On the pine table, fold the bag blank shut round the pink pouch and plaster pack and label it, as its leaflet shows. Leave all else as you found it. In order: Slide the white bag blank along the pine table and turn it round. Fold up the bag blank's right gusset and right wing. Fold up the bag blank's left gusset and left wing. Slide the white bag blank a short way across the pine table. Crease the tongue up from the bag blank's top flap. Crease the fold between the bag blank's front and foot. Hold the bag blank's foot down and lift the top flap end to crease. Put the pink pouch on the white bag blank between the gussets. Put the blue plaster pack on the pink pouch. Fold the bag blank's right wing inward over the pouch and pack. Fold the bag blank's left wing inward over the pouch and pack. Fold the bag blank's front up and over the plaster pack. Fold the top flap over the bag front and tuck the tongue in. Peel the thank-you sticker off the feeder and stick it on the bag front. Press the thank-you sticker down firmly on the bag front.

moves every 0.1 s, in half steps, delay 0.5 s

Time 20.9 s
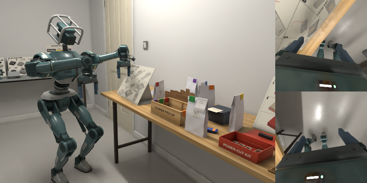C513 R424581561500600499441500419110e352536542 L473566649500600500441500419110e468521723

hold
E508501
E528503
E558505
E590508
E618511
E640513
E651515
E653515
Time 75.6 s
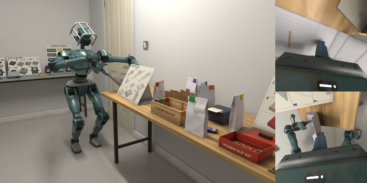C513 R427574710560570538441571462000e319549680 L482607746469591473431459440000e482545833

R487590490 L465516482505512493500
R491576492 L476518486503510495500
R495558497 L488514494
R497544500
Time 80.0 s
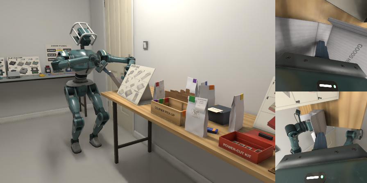C513 R432571714560571538441571461000e325548680 L467611737478597486418474449000e483547819

R478598482e476540512
R486590488e486536511
R491578492
R496558495
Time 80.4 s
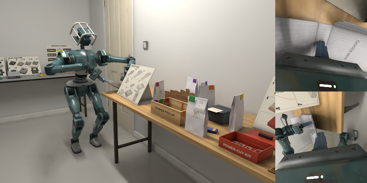C513 R420590707560570539441571461000e312557681 L467611737478597486418474449000e483547819

R497544497
R500524497
hold
hold
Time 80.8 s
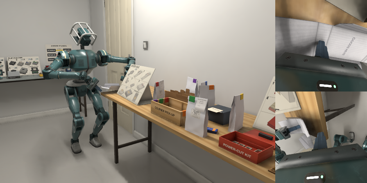C513 R416611703560570539441571461000e308565683 L467611737478597486418474449000e483547819

hold
R481498492 L499510498
R462490487 L499502498502500499500
R458466495498500504500 L499496498
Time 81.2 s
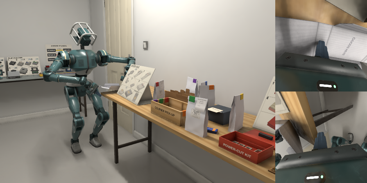C513 R415617703559571539441571461000e308567684 L467611737478597486418474449000e483547819

R465440508497500505510 L499488498
R469424509496508508507 L500484500
R468422502494518512515 L500480500502500499500
R465432482495538517500 L499476498
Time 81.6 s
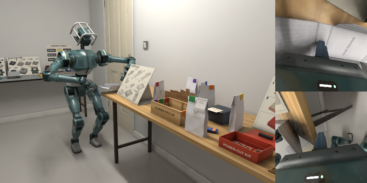C513 R410616701559571538440570461000e304566684 L467611737479597487418475448000e483547819

R457444460496556521525 L499472498500500497500
R453450451496564524500 L500470500502500496500e502478499
R453448448496566524520 L500468500e501482494
R453450448498564522500 L499468498502500499500e501486494
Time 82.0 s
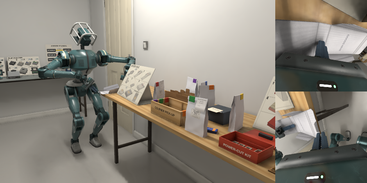C513 R403599702557577530432564465010e297557682 L467607737479597487418476448000e483546819

R452450446500564523517e493458498 L497470500502500499500
R452450446503566523500 L497470500
R453450448508566522518 L500472500
R453450451511566520500 L502474499
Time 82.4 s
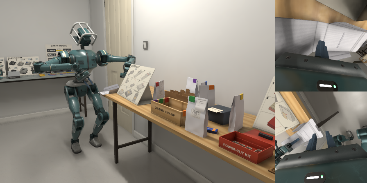C513 R394589693552585504415552496039e291547682 L466601737481597488418478448000e483542818

R451450449513564520511 L500472500502500499500
R453450448517564517500 L500470500
R454450450517564515500 L500474500
R453450448518564513500 L500480500
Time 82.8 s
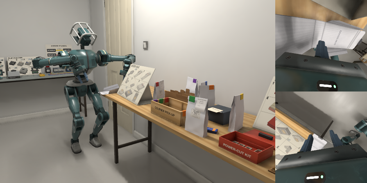C513 R383578682534593484416537540065e290538682 L466595737482598488417478448000e483539818

R453450448520564509504 L500484500
R456452451519560508500e503470503 L500488500
R461458457518554509500e504460505 L500488500
R471468467513542507500e502462506 L500488500
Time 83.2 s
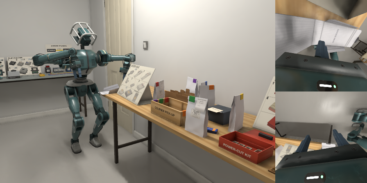C513 R372567671514598484443521579076e292533681 L466589737482598489417479448000e483537818

R480478478508528504500e499470506 L500490500
R488488489504514502500e498484504 L500494500
hold
L500500500
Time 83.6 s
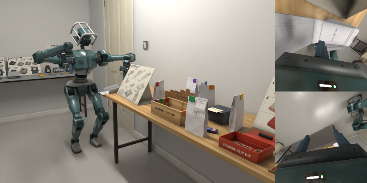C513 R362556660502600496483504599080e293526682 L466586737482598489417479448000e483536818

hold
hold
B500499501
B501497502
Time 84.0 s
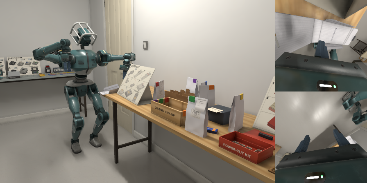C513 R360553657500600500497500600080e293522683 L466584737482598489417479448000e483536817

B501495504
B502494505
B502492506
B503490508
B503488510
B504486511
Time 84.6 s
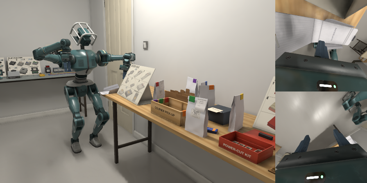C513 R360553657500600500496500600080e293522682 L466584737482598489417479447000e482536817

B504484512
B504483514
B505482516
R500500500 B506480517
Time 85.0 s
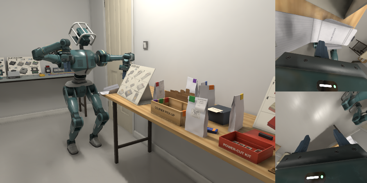C513 R360553653500600500493500600080e293522677 L465584736483598489419479445000e479536817

B506478517
B506476519
B507475520
B507473522
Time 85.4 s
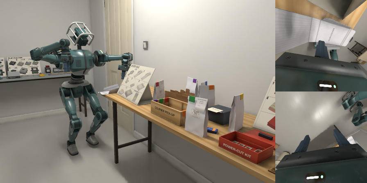C513 R362553648500600500489500599080e294522668 L462584735483598488421479442000e473536817

B508472523
B508471524
B508469525
B509468525
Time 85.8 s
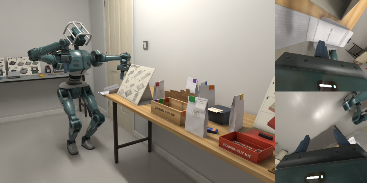C513 R363553641500600500484500599080e295522657 L460584733484598487424479438000e465536815

B509467526
B509467527
B510466529
B510464529
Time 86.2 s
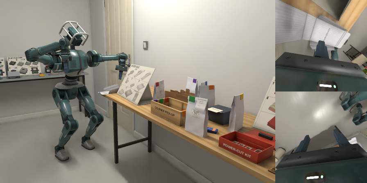C513 R367553632500600500477500597080e297522643 L456584731485598486429479433000e456536813

B510464529
B511463530
B511462531
B511462531
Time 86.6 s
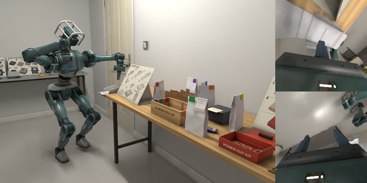C513 R371553622500600500469500595080e301522627 L452584728486598485435479427000e445536810

B511461532
B511460533
B511460532
B511460532
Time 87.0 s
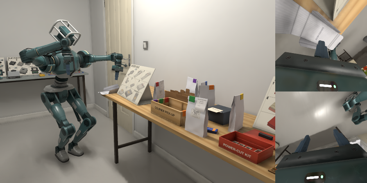C513 R378553610500600500460500591080e307522609 L448584723488598483442479421000e433536804

B511460532
B512460533
B512460533
B512460533
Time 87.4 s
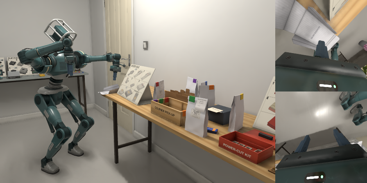C513 R385553600500600500452500588080e315522591 L444584720489598482450479416000e421536798

B511459533
B511460533
B511461532
B511461531
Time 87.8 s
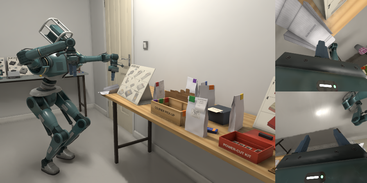C513 R393553590500600500443500582080e325522574 L441584715491598481458479412000e410536791

B511462531
B511463531
B510463530
B510463530
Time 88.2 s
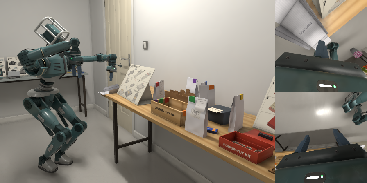C513 R403553581500600500435500576080e336522558 L438584709493598480467479408000e400536782

B510464529
B510465528
B510467527
B509468526
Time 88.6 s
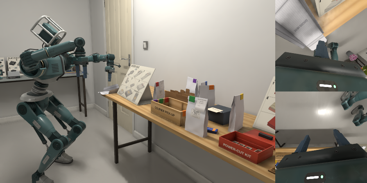C513 R413553573500600500428500570080e349522544 L435584704495598480476479405000e391536773

B509469526
R500500500 B508469525
B508471523
B507473522
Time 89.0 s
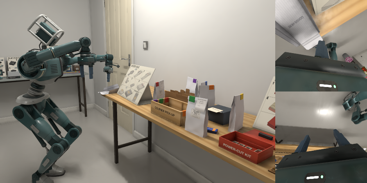C513 R424553566500600500422500562080e361522532 L433584698497598479485479403000e383536764

B507474522
B507475520
B507476519
B506478517
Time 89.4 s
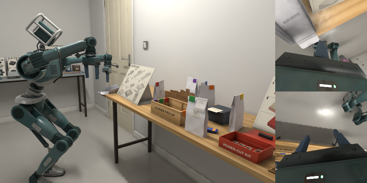C513 R432553561500600500418500557080e373522522 L432584694498598479492479403000e377536755

B505480516
B505482515
B504483514
B504485512
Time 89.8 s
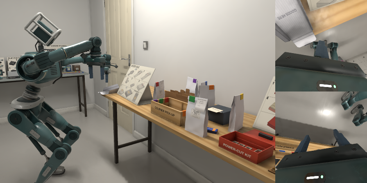C513 R441553557500600500414500551080e384522515 L432584690500598479499479402000e373536748

B504487511
B503489510
B502490508
B502492506
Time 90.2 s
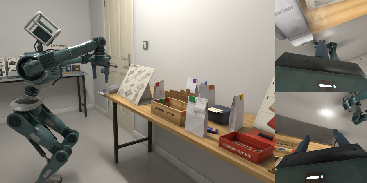C513 R447553555500600500412500547080e391522510 L431584687501598479504479402000e370536742

B502494505
B501496503
B500497502
hold
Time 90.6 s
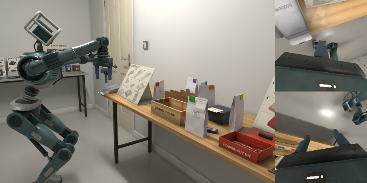C513 R450553554500600500410500544080e396522508 L431584686501598479506479402000e368536739

B501499501
B501497502
B501495504
B502492506
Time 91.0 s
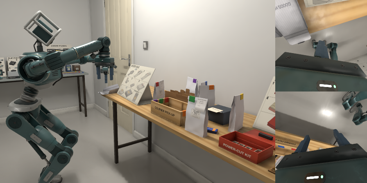C513 R452553553500600500410500543080e398522506 L431584685501598479508479402000e368536737

B503490508
B503489510
B503487511
B504485512
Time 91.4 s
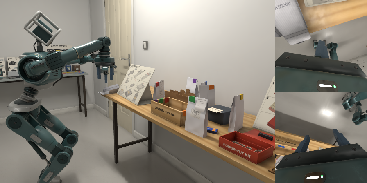C513 R453553553500600500410500543080e400522506 L431584684502598479508479403000e367536736

B505483513
B505482515
B505480516
B506478518
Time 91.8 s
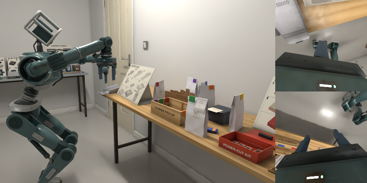C513 R456553552500600500409500540080e405522504 L431584683502598479511479403000e366536733

B507477519
B507476520
B507473522
B508472523
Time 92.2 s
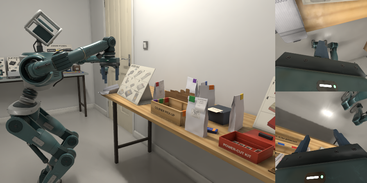C513 R462553551500600500407500537080e413522500 L431584681503598479515479403000e364536727

B508471524
B508470525
B509469525
B510467526
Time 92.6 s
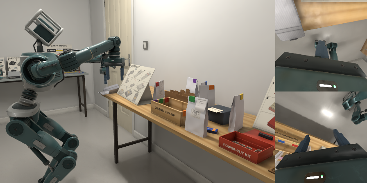C513 R471553549500600500405500530080e424522495 L431584677504598480521479405000e361536719

B510466528
B510465529
B510464529
B510463530
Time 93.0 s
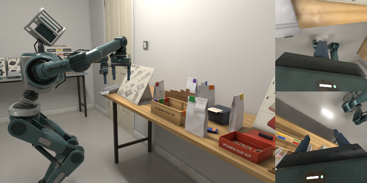C513 R481553548500600500403500523080e438522491 L432584672506598480528479406000e359536709

B510463531
B511463531
B511462531
B511461532
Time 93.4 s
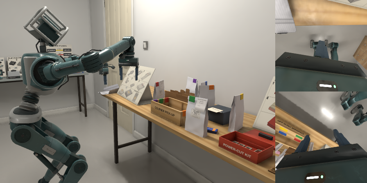C513 R493553548500600500401500514080e456522487 L433584667508598481537479409000e357536698

B511460532
B512460532
B512460533
B511461533
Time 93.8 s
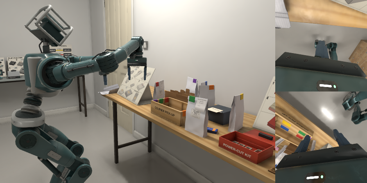C513 R505553549500600500400500505080e474522485 L435584662509598481545479413000e356536685

B511460533
B512460532
B512460533
B511461532
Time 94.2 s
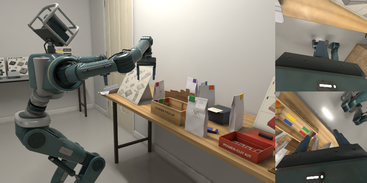C513 R519553551500600500400500495080e494522484 L437584656511598482553479418000e356536671

B511461532
B511461532
B511462531
B511463530
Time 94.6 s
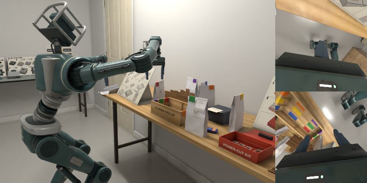C513 R530553554500600500401500486080e514522485 L440584651513598484561479423000e358536658

B510463530
B510464530
B510465529
B510466528
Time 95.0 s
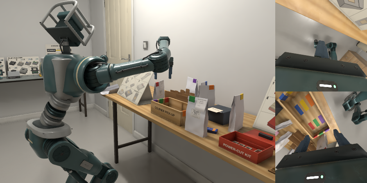C513 R543553558500600500403500476080e533522488 L443584647514598485568479430000e361536645

B510467527
B509468526
B508469525
B508471524
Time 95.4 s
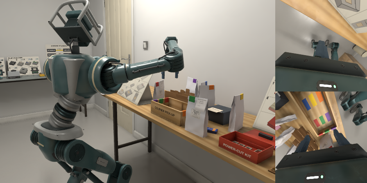C513 R554553563500600500405500467080e550522493 L446584642516598486574479436000e365536634

B508472523
B508473522
B507474521
B506476519
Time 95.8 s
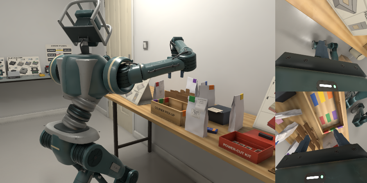C513 R564553570500600500409500459080e566522499 L450584638517598488580479443000e369536624

B506479518
B506480517
B505482515
B504483514
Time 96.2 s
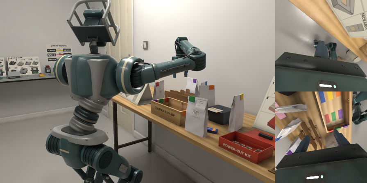C513 R572553575500600500412500453080e578522504 L453584636518598489583479449000e374536615

B504485512
B504486511
B503488509
B502491508
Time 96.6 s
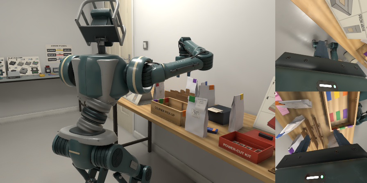C513 R577553579500600500414500449080e587522509 L455584634518598490586479453000e377536610

B502493506
B502494505
hold
B500498501
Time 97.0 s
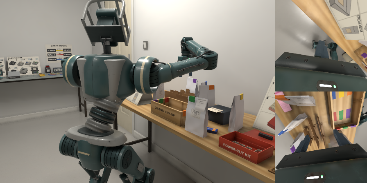C513 R581553582500600500416500445080e593522512 L458584633518598490587479456000e380536606

hold
hold
hold
hold
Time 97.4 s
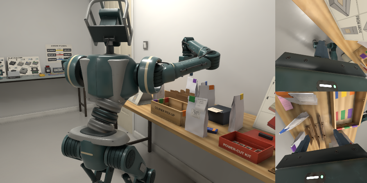C513 R582553584500600500417500444080e595522514 L458584632519598491588479457000e381536604

R522502495
R545504492
R569506490
R585506488
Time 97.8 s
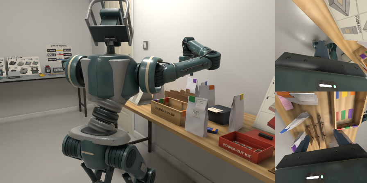C513 R582553584500600500417500444080e595522514 L458584632519598491588479457000e381536604

R597508484
R599508484
R599504484
R601502484
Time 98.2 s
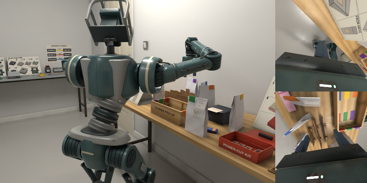C513 R594554582500600500417500444080e596523511 L458584632519598491588479457000e381536604

R603502485
R601504486
R597506486
R591510487
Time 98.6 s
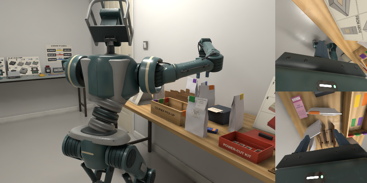C513 R612555579499600500417499444080e597525509 L458584632519598491588479457000e381536604

R571524491
R548540494
R526558497
R512570501
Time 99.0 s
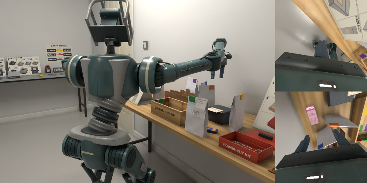C513 R634556575499600500417499444080e595524515 L458584632519598491588479457000e381536604

R506576501500500498500
R502580500
R498580500
R500580500
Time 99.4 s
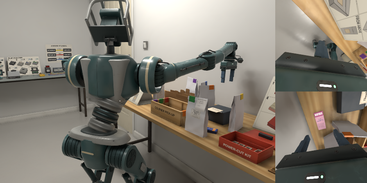C513 R645564573499600500417499444080e593526522 L458584632519598491588479457000e381536604

R500580500
R500574500
R500558500
R500540500
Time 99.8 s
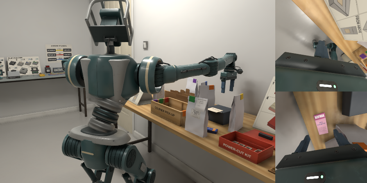C513 R646584573500600500417500444080e596534518 L458584632519598491588479457000e381536604

R498520502
hold
R500500500
hold
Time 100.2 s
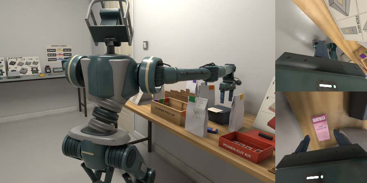C513 R646597573500600500417500444080e596541517 L458584632519598491588479457000e381536604

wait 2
R497514504
R493528507
R493536507500498500500
R494536503
